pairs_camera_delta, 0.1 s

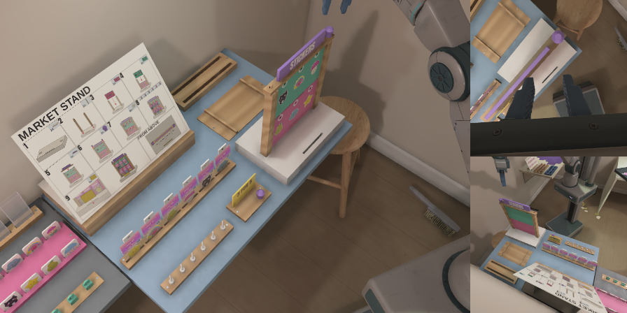R 241 -360 1160, -3 41 91, 99 -9 7, 34. Base. Camera 1218, 1 -57 -83

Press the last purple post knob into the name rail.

position x=-18 y=+29 z=-38 rotation rx=+0.0 ry=-3.4 rz=-5.0 | base forward=+0 left=+0 turn_left=+0.0
